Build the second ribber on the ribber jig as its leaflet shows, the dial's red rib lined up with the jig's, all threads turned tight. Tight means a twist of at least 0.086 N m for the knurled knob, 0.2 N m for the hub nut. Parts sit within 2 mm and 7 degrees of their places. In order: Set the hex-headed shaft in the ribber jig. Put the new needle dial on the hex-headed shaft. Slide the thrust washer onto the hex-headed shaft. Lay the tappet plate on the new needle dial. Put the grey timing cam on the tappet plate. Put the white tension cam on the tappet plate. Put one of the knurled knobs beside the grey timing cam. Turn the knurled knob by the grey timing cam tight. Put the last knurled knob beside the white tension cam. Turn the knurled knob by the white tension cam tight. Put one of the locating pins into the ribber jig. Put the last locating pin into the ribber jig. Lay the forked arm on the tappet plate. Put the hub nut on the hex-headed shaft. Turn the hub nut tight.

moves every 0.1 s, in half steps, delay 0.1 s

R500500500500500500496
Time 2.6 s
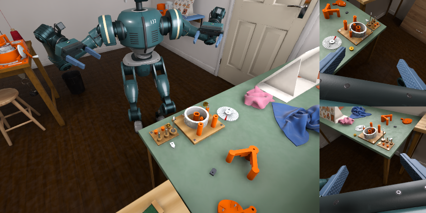C541 R424573410584547474476490403110e352600471 L559578464458551425412498548110e592602560

R510506494
R526516485501500502492
R546526476502502503500
R563536466503502505491
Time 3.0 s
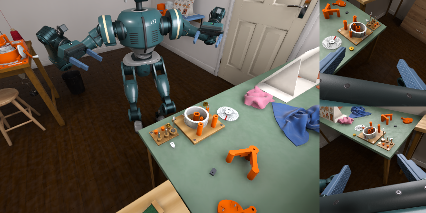C541 R428575407584548474476491403099e353600470 L559578464458551425412498548110e592602560

R576544459503502505500
R582550455503504505491
R586552453503504505500
R586550453503504505491
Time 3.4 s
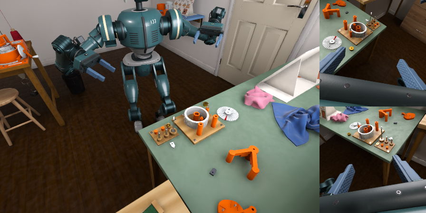C541 R445585398581552474474492404081e361602460 L559578464458551425412498548110e592602560

R584550454505504504500e571524455
R586550453505504504492
R586552453505504504500
R586552453503504505491
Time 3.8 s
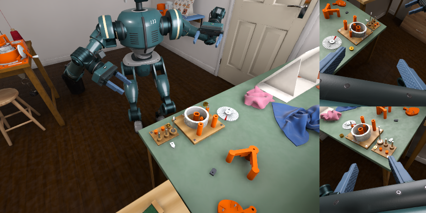C541 R463596388579556474472495404064e376606450 L559578464458551425412498548110e592602560

R586552453503504505500
R587550450505504504491
R585550451505504504500
R584550454505504504493
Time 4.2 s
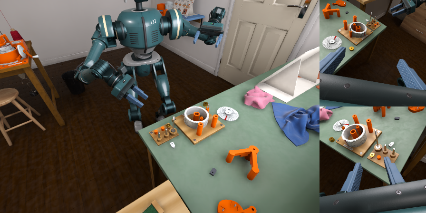C541 R482607377576560475470497405046e393607442 L559578464458551425412498548110e592602560

R582550455505504504500
R577548458505504504497
R563538466505504504500
R543526475
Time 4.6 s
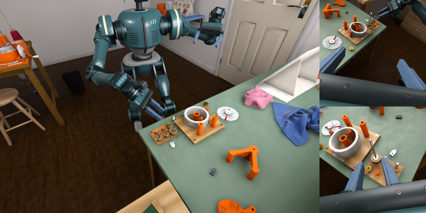C541 R499618368573564475469499405036e411605438 L559578464458551425412498548110e592602560

R524514486
R509508495500502500500
R502502499
hold
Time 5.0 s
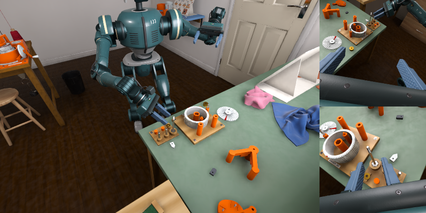C541 R503620365572564475467500405036e418602437 L559578464458551425412498548110e592602560

R500500500500500500484
R506508499
R518520494498500501484
R524528493
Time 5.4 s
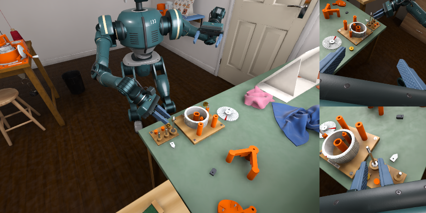C541 R504622365572564475467500405018e419603437 L559578464458551425412498548110e592602560

R524526493
R522522494
R518520494
R515518494
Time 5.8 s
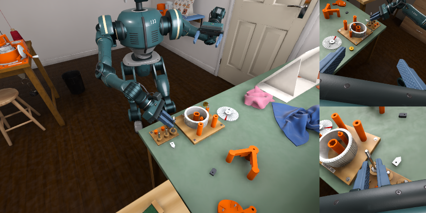C541 R509627364572564475467499405015e425602437 L559578464458551425412498548110e592602560

R513516495
R510512497
hold
R502500499
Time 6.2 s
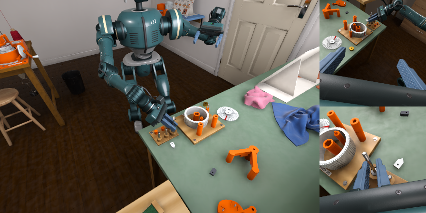C541 R511630363572564475467499405015e428601438 L559578464458551425412498548110e592602560

R500498500500502500485
hold
R500500500
hold
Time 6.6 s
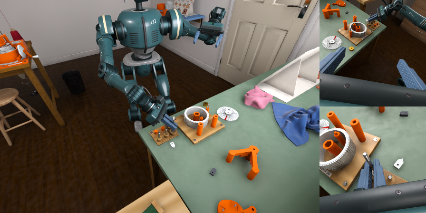C541 R512630363572564474467499406005e428601438 L559578464458551425412498548110e592602560

hold
hold
R500484500
R500468500
R503454501
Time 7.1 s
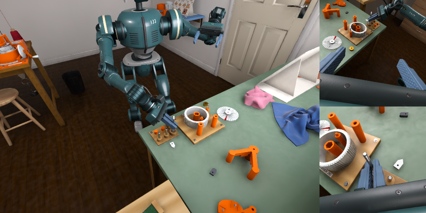C541 R512628363572564474467499406005e428601438 L559578464457551425412498548110e592602560

R510452506
R533456521
R558460536e531494505
R575468547
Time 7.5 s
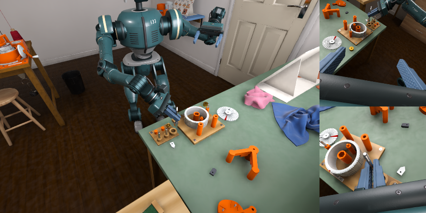C541 R516618365572564474466499406005e429597436 L559578464458551425412498548110e592602560

R582474550499500498500
R578486547
R569500543501498497500
R551506533
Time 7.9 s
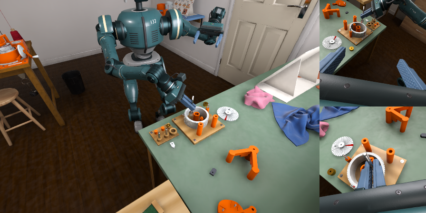C541 R534614376572564474467499406005e438596438 L559578464458551425412498548110e592602560

R535506521
R518504511
hold
hold
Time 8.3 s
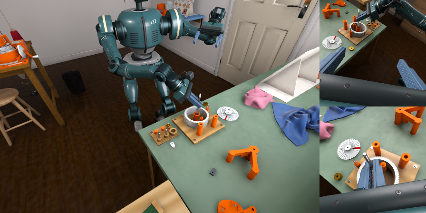C541 R540615380573563474467499406005e443596440 L559578464458551425412498548110e592602560

hold
R500502500
R498506501499502503500
R497510502
R497512499
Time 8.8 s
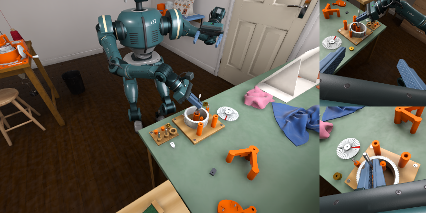C541 R540616380572564474467499406005e443596440 L559578464458551425412498548110e592602560

R499512498
R500510500
R501510502
R500514500
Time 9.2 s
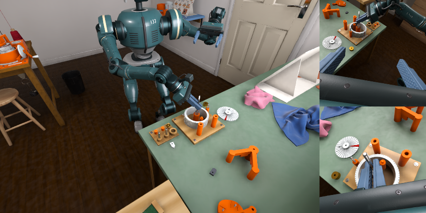C541 R540618380572564474467499406005e443597441 L559578464458551425412498548110e592602560

R499518498
R500514500
R500510500
hold
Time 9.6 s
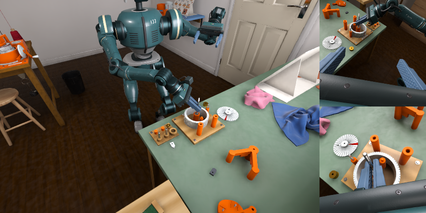C541 R540621380572564474467499406005e443598441 L559578464457551425412498548110e592602560

hold
R500502500500500500525
hold
R500500500
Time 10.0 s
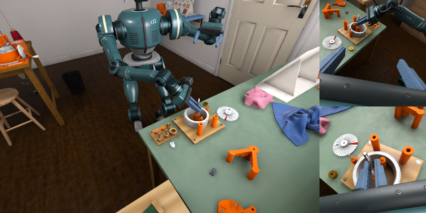C541 R540622380572564474467499406013e443599441 L559578464458551425412498548110e592602560

hold
hold
hold
L500502500500500500491
R489488504 L507514496
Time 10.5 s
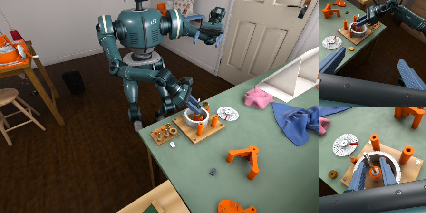C541 R540622380572564474467499406030e443599441 L559578464458551425412498548110e592602560

R474472508 L516532488500500500475
R459460512 L527554480
R450454517500500500506 L538574474500500500473
R431466524500502500500 L541580472
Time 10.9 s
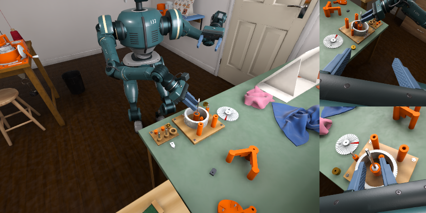C541 R535616382572564473466499406030e437600439 L563585461458551425412498548083e590605561

R410486531500506500507e413542501 L541580472500500500484
R397500534503508501500 L531564478
R395504535503508501506 L523546484
R394506536502508499500 L514524492
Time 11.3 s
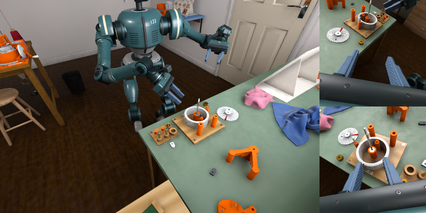C541 R517612388571564470463499407042e419607439 L571602456457551425413497548058e586610562

R392508537500508500506 L505508497
R394506536501508502500
R395506535503508501507
R395506535502508499500
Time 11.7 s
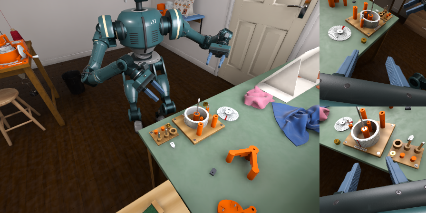C541 R494613396569564466457499410054e397613445 L573605455457551425412498548058e585611562

R394506536502508499506
R391506535501510502500
R393506534501510502506
R393508534502508499500
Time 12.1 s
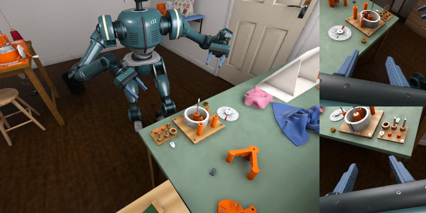C541 R471614404566564462450499413067e375613456 L573605455457551425412498548058e585611562

R394508536502508499505e398458584
R399506533502508499500e402438586
R407504531501508502500
R426504524501506502500
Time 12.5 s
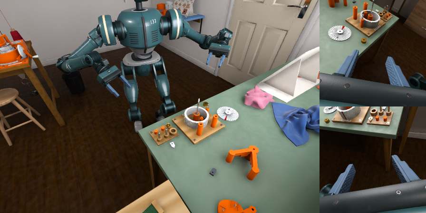C541 R448615412564564458445500417078e353604473 L573605455457551425412498548058e585611562

R448504518500504500500
R473502509
R490500503500500500503
hold
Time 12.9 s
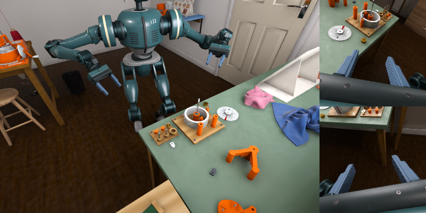C541 R437616416563564456442500418078e341585484 L573605455457551425412498548058e585611562

hold
hold
hold
R500498500
R500492500e499490498 L500492500e501488502
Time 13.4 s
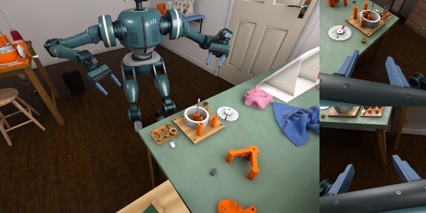C541 R436615416563564456442500418081e341584484 L573605455458551425412498548058e586611562

R500480500e500478500 L500480500e501476502
R500468500e500468500 L500468500e501466502
R500460500e500460500 L500460500e502460499
R500450500e499454498 L500450500e503454498
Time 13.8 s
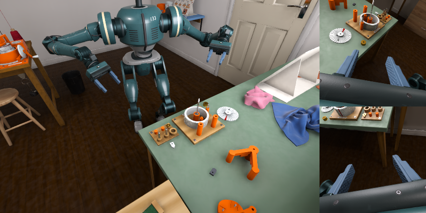C541 R436610416563564456442500418081e341580484 L573600455458551425412498548058e586606562

R500448500e499454498 L500448500e503454498
R500456500e500458500 L500456500e502458499
R500460500e500460500 L500460500e500460500
R500460500e500460500 L500460500e500460500
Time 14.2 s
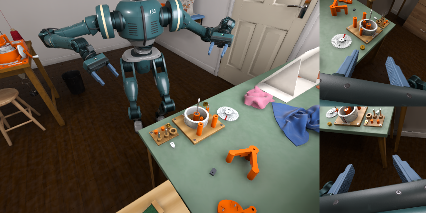C541 R436600416563564456442500418081e341570484 L573589455458551425412498548058e586597562

R500462500e500460500 L500462500e498462501
R500462500e500460500 L500460500e498460501
R500460500e500460500 L500460500e500460500
R500458500e500460500 L500458500e500460500
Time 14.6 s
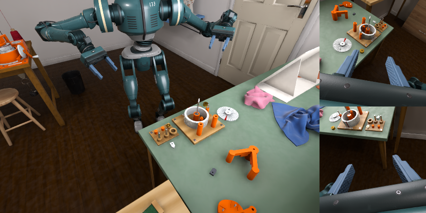C541 R436591416563564456442500418081e341561484 L573580455458551425412498548058e586588562

R500460500e500460500 L500460500e500460500
R500460500e500460500 L500460500e500460500
R500464500e500462500 L500462500e498460501
R500458500e500458500 L500458500e500458500
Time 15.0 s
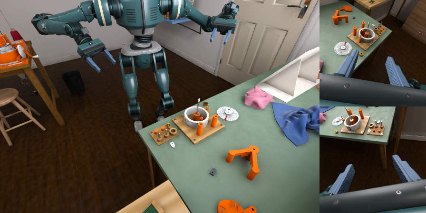C541 R436582416563564456442500418081e341552484 L573571455458551425412498548058e586579562

R500460500e500458500 L500460500e500460500
R500466500e500462500 L500466500e498462501
R500476500e501470502 L500476500e495468503
L500488500e495482503
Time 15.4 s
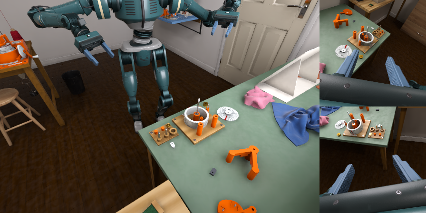C541 R436574416563564456442500418081e341543484 L573563455457551425412498548058e586570562

hold
R500500500
hold
hold
R500498500
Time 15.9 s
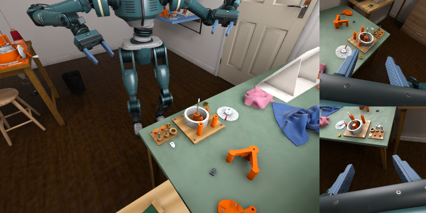C541 R436573416563564456442500418081e341541484 L573563455458551425412498548058e586568563

B501499501
B503496502
B506492504
B508488506
B511485507
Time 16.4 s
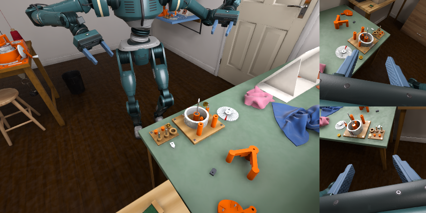C541 R436573414563564456443500418081e340541482 L572563454458551425412498548058e584568562

B514481509
B516478511
B518475513
B520473514
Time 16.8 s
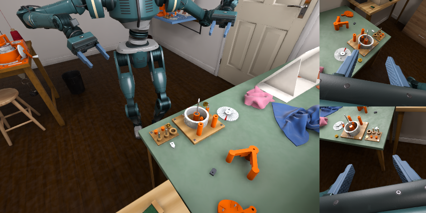C541 R433573406564564458445500416081e335541471 L568563449460551424411498545058e577568557

B522470515
B524468516
B525466517
B527464518
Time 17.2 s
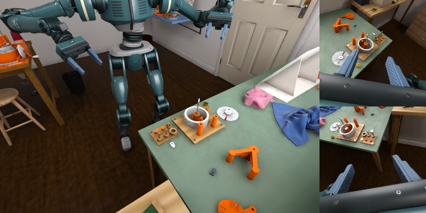C541 R429573392566564461449500414081e328541452 L562563441464551422409498541058e566568550

B527463518
B528462519
B529462519
B529462519
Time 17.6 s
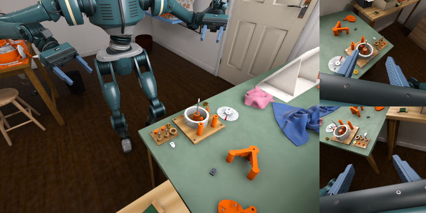C541 R424573374568564465454500411081e321541429 L554563431468551420407498536058e553568540

B528463519
B527463519
B527464518
B526465517
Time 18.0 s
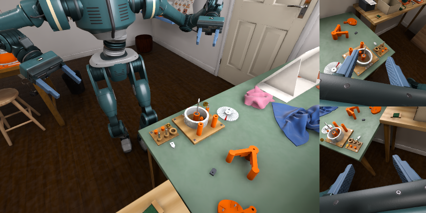C541 R421573356570564469459500409081e315541405 L548563420473551418405498530058e540568528

B525467517
B523469516
B522470515
B519473513
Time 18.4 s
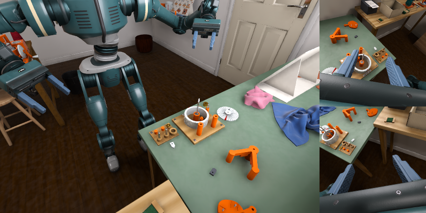C541 R419573339571564472464500407081e310541382 L542563410477551417403498525058e529568518

B517476512
B515480510
B513483509
B511486507
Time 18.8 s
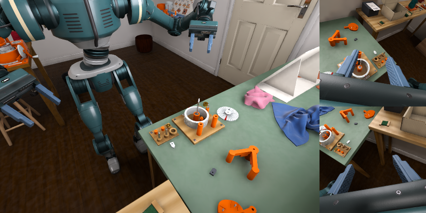C541 R418573327572564475467500405081e308541367 L538563403480551416402498522058e521568510

B508489505
B505493503
hold
hold
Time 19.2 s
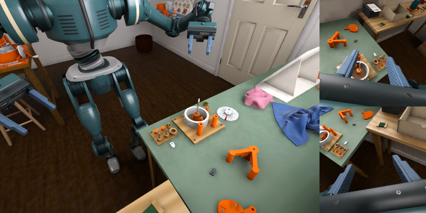C541 R418573322573564476469500405081e307541359 L537563399481551416402498520058e518568506

hold
hold
hold
L514518496504486500500
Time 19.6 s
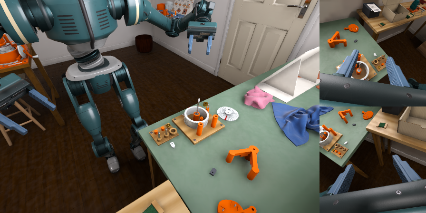C541 R418573322573564476469500405081e307541359 L537563399481551416402498520058e518568506

L528540493507470500500
L542564489512454500500
L556580489516440500500
L565588488517432502500e499512491
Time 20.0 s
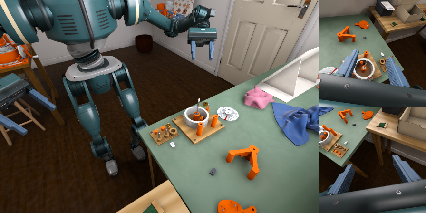C541 R418573322573564476469500405081e307541359 L543571398498556417400497500058e516569507

L567592489516430504500e502532467
L568596491517428506500
L567598492517426509500
L565596493515424510500
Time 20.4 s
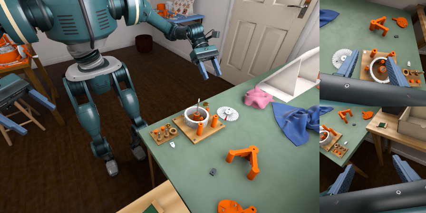C541 R418573322573564476469500405081e307541359 L557591396536567434413498450058e516574501

L561596493514426513500e490560402
L552592491511432515500e532504424
L547586494511436515500e566458439
L549584502510438513500e559460434
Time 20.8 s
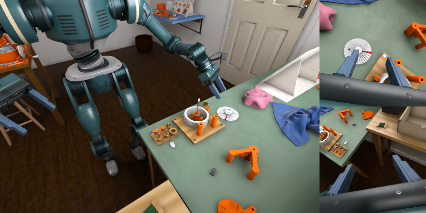C541 R418573322573564476469500405081e307541359 L569612394556576466450498413058e517584483

L548582500506440515500e531484422
L537570497503450512500e513498426
L524548498501464509500e502502443
L513528499501478506500e499502466
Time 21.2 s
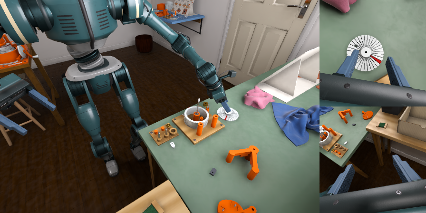C541 R418573322573564476469500405081e307541359 L579629394556582495492500400058e525579468

hold
hold
L498502501500502500491
L505512509e506492510
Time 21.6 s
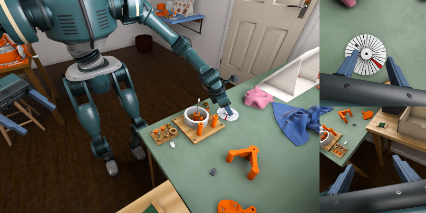C541 R418573322573564476469500405081e307541359 L580633394554584501502500400058e525579463

L510522517500504500494e513484518
L512526516e513482515
L510526510e512486505
L509522504e509490499
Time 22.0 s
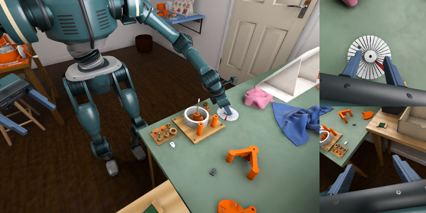C541 R418573322573564476469500405081e307541359 L582637397555584500500500400046e527576466

L508518502e505494497
L505510501
hold
hold
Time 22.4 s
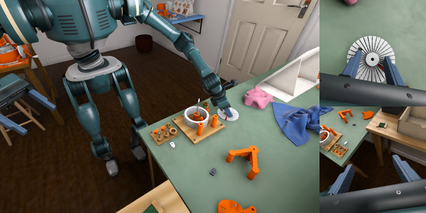C541 R418573322573564476469500405081e307541359 L584640397555584500500500400046e529575465

L500502500500500500460
L500502500500500500460
L500502500498500501460
hold
